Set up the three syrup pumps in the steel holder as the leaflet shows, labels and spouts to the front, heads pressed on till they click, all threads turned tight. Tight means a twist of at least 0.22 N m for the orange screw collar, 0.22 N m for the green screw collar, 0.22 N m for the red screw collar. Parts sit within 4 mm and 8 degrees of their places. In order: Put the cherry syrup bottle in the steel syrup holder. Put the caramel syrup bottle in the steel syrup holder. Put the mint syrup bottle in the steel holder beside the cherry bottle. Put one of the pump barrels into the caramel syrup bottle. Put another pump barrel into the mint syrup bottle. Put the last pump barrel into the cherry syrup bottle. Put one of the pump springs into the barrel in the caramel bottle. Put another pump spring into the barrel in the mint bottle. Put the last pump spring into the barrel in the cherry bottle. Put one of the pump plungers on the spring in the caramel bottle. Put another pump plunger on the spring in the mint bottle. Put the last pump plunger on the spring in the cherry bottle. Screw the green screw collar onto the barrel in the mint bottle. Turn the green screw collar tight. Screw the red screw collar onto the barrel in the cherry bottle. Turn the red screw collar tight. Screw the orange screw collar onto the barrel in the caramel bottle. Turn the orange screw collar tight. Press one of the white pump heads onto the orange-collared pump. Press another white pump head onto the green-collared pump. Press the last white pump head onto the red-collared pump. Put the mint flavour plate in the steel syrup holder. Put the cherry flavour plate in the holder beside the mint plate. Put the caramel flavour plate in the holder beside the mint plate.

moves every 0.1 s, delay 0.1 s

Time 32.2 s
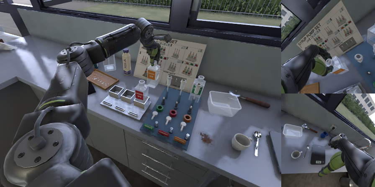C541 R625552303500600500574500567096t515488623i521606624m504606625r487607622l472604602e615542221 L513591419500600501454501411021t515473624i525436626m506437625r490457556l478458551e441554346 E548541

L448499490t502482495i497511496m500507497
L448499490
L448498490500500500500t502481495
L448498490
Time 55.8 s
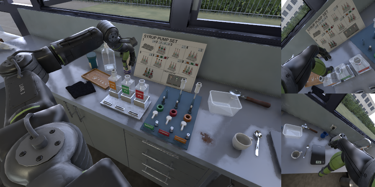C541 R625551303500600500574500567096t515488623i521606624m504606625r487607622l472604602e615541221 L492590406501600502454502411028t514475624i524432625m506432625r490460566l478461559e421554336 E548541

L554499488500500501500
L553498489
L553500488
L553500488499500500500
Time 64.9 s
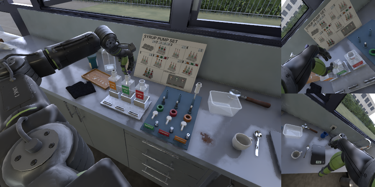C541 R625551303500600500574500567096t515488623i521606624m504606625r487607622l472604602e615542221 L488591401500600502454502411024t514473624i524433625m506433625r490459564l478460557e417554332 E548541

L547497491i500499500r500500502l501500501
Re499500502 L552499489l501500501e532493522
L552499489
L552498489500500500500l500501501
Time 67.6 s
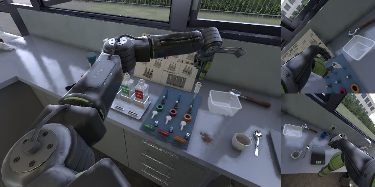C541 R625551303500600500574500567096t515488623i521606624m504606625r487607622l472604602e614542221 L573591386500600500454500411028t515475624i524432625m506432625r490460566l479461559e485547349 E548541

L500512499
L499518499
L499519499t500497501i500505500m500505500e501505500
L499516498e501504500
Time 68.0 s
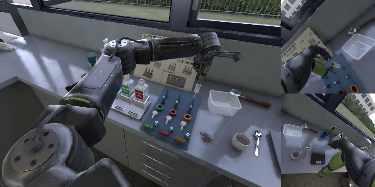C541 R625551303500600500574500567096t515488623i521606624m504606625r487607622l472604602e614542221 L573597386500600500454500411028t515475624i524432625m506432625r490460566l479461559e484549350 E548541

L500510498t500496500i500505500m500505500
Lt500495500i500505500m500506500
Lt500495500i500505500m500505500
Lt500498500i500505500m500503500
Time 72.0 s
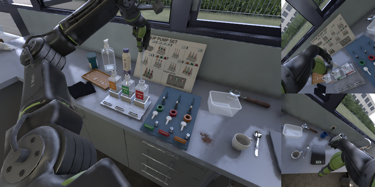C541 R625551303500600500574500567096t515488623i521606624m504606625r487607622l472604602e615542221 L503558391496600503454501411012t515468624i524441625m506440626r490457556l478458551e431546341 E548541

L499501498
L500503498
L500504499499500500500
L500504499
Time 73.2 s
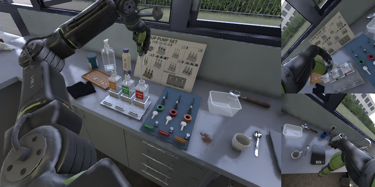C541 R625551303500600500574500567096t515488623i521606624m504606625r487607622l472604602e615542221 L503563391496600502454500411012t515468624i524441625m506440626r490457556l478458551e430547341 E548541

L500518499
L500531499501500498500
L500539498
L499541498
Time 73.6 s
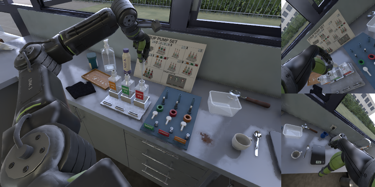C541 R625551303500600500574500567096t515488623i521606624m504606625r487607622l472604602e615542221 L503576392498600503454502411012t516468624i524441625m507440626r490457556l478458551e425551338 E548541

L500536499
L500529498
L500523498
L500522499
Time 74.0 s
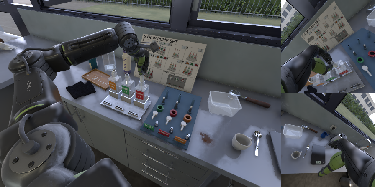C541 R625551303500600500574500567096t515488623i521606624m504606625r487607622l472604602e615542221 L503590391499600503454502411012t516468624i524441625m507440626r490457556l478458551e423553337 E548541

L500522499
L500517498
L500511498
hold
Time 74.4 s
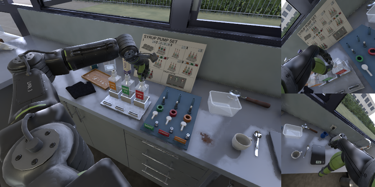C541 R625551303500600500574500567096t515488623i521606624m504606625r487607622l472604602e615542221 L503598391499600502454502411012t516468624i524441625m507440626r490457556l478458551e422554336 E548541

hold
L499499499
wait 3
Lt500492498i499504499m499506498
Lt500499500i500501500m500501500
Lt500502500i500498500m500498500
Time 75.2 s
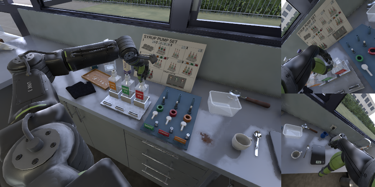C541 R625551303500600500574500567096t515488623i521606624m504606625r487607622l472604602e615542221 L503598392499600503454502411014t516470625i524441626m507440626r490457556l478458551e422554336 E548541

Lt500503500i500496500m501496500
hold
hold
Li500498500m500498500
Lt500499500m499499500r500500503l500500503
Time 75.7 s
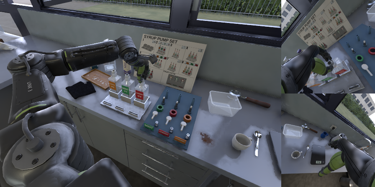C541 R625551303500600500574500567096t515488623i521606624m504606625r487607622l472604602e615542221 L503598392499600502454502411020t515472625i524437626m507436626r490457556l478458551e422554336 E548541

L501492498t500501500i500496500m499497500r500502506l500501503
L501482497500499500500r500501504l501503504
L503481492500497499500r500502505l501502505
L507489482500494499500r500501504l500500503
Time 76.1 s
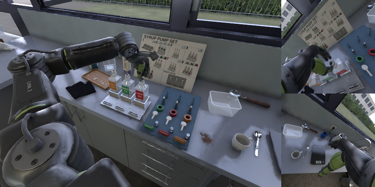C541 R625551303500600500574500567096t515488623i521606624m504606625r487607622l472604602e615542221 L504593390499600502455502410024t515473625i524433626m506433626r490459561l479461556e422553336 E548541

L513500471500491500500t500495499i500503499m500503499r500501504l500500503
L518511460500489500500t500490498i499505499m500505499r499500500l501500500
L521518453499487500500t500497500i500501500m500501500r500500501l501501502
L521521451499486500500t500496499i500502500m500502499r500500499l501500500
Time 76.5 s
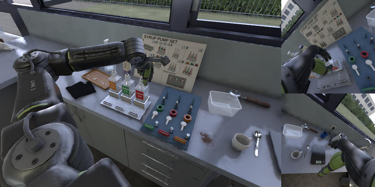C541 R625551303500600500574500567096t515488623i521606624m504606625r487607622l472604602e615542221 L511597375500600502470502405014t515466623i523437625m506437625r490459564l479461558e427554340 E548541

L520524453499486500500t500505501i500499501m500499501r500500502l500500502
L519528457499487500500m500499500l500500501e536503518
L517536463499487500500i500499500
L512542473500486500500
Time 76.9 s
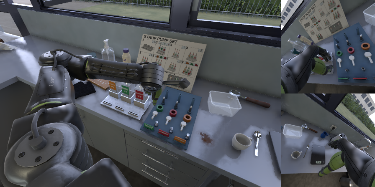C541 R625551303500600500574500567096t515488623i521606624m504606625r487607622l472604602e615542221 L519610357499600501490501401020t515470624i523436626m506436625r490459566l479461560e441556347 E548541

L507541482499488500500
L503533491499491499500
L500520496500495499500
L499507498500498500500
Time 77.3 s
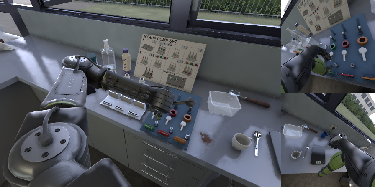C541 R625551303500600500574500567096t515488623i521606624m504606625r487607622l472604602e615542221 L520625352500600500504500400020t515471624i523436625m506435625r490459566l479461560e449562349 E548541

L500500499
hold
hold
hold
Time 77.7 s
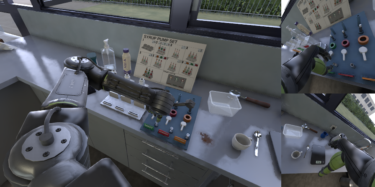C541 R625551303500600500574500567096t515488623i521606624m504606625r487607622l472604602e615542221 L521625353500600500504500400020t515471624i523436625m506435625r490459566l479461560e449562349 E548541

L500505498
L500512497
L500517497
L499519498t500495500i500504500m500504500
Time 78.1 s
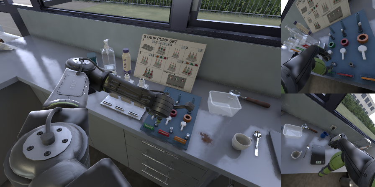C541 R625551303500600500574500567096t515488623i521606624m504606625r487607622l472604602e615542221 L521630352500600500504500400020t515471624i523436625m506435625r490459566l479461560e450564349 E548541

L499515499
L500510499t500495500i500505500m500504500
L500505498t500495500i500505500m500504500
L500501498t500496500i500505500m500504500
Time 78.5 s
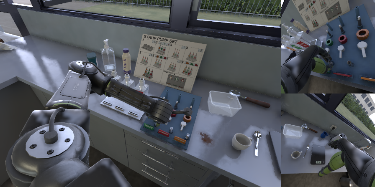C541 R625551303500600500574500567096t515488623i521606624m504606625r487607622l472604602e615542221 L521635352500600500504500400009t515465625i524441625m506440625r490459566l479461560e451566349 E548541

Lt500495500i500505500m500504500
Lt500497500i500505500m500505500
Lt500497499i500501500m500501500
Lt500492497i499503498m500503498r500500498l500500499
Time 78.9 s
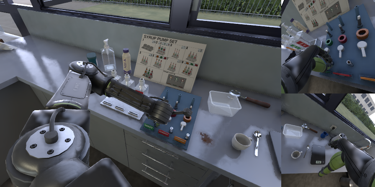C541 R625551303500600500574500567096t515488623i521606624m504606625r487607622l472604602e615542221 L521635352500600500504500400004t515464625i524445626m507443626r490459566l479461560e451566349 E548541

L500497499t501486495i498505497m499505497r500500497l500500497
L500490499t501486495i498506497m499506497l501500497
L499480499500501500500t501486495i499507498m499507497r500500497e496489501
L493469503498504500500r500500497l501499498
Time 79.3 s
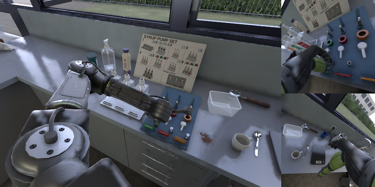C541 R625551303500600500574500567096t515488623i521606624m504606625r487607622l472604602e615542221 L521631352500600499503499400002t515461624i523444625m506443625r490460563l479461557e450564349 E548541

L486461510497506501500t501488496l501500498
L476463518496507501500r500500497l500500498
L468468524496508501500l500500498
L464471527496508501500
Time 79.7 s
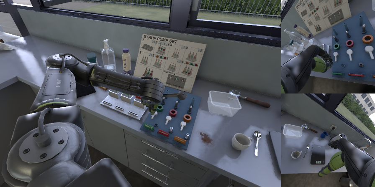C541 R625551303500600500574500567096t515488623i521606624m504606625r487607622l472604602e615542221 L511617360498600494493494400000t516460624i524446625m505443625r490460560l479460554e433557343 E548541

L464471528496508501500t500489496r500499497l500499498
L464471528496509501500
L464471528496509501500
L464472528497509501500m500508496r500499499l500499499
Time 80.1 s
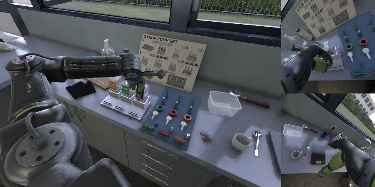C541 R625551303500600500574500567096t515488623i521606624m504606625r487607622l472604602e615542221 L495605372496599489481488403000t516460624i524446625m505443625r490459557l478459552e418554333 E548541

L465474529497508501500
L466475532496508501500
L468478536496509501500t499489496r500499499
L472482540497509501500
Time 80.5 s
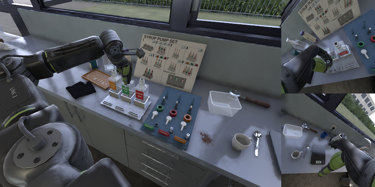C541 R625551303500600500574500567096t515488623i521606624m504606625r487607622l472604602e615542221 L481594387493598483469482407000t516460624i524446625m505443625r490458557l478459551e413554329 E548541

L475485544497508501500
L479490545497508501500
L483494544497508501500
L488496535498506501500
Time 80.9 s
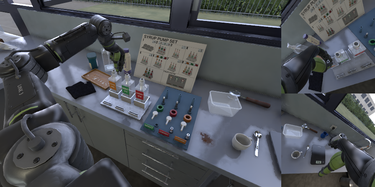C541 R625551303500600500574500567096t515488623i521606624m504606625r487607622l472604602e615542221 L471590406490597479458477412000t516460624i524446625m505443625r490458556l478459551e421553335 E548541

L492498523499504501500
L496498511
L499498502501501501500
hold
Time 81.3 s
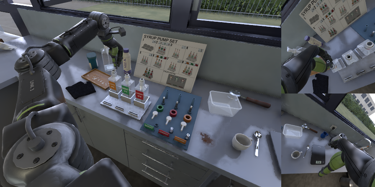C541 R625551303500600500574500567096t515488623i521606624m504606625r487607622l472604602e615542221 L469590413488597478455475414000t516460624i524446625m505443625r490458556l478459551e426553339 E548541

hold
L499499498
L497500498
L495500498
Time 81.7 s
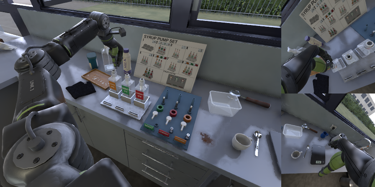C541 R625551303500600500574500567096t515488623i521606624m504606625r487607622l472604602e615542221 L469590413488597478455475414000t516460624i524446625m505443625r490458556l478459551e425553338 E548541

L495500498
L495500497
L495500497t498490496i498506497
L495500497
